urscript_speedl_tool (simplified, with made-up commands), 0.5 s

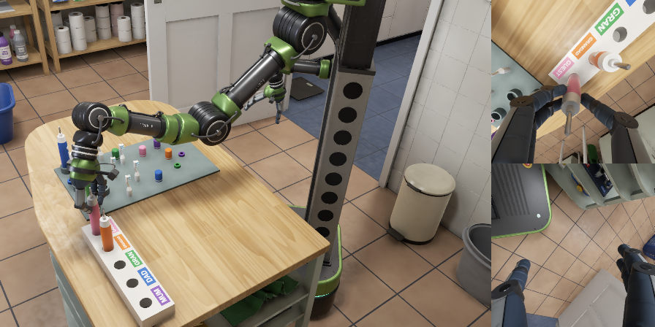R 140 1047 1794, -36 93 4, -92 -36 11, 126, tips 0 -75 146, 12 74 147, -12 74 147. L -342 844 938, 2 100 5, -25 5 -97, 18, tips 0 18 145, 12 -17 146, -12 -17 146. Base. Camera 1806, 4 59 81, 100 -6 0

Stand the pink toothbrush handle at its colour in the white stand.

right: speedl(in_tool([0.000, 0.000, 0.000, 0.00, 0.00, 0.00]), a=5)
right: rq_move(0)
right: set_thumb([0.000, 0.000, 0.000])
right: set_index([0.000, 0.000, 0.000])
right: set_middle([0.000, 0.000, 0.000])
left: speedl(in_tool([0.001, 0.000, 0.025, 0.00, 0.00, 0.00]), a=5)
left: rq_move(250)
left: set_thumb([0.000, 0.000, 0.000])
left: set_index([0.000, 0.000, 0.000])
left: set_middle([0.000, 0.000, 0.000])
set_base([0.000, 0.000, 0.000])
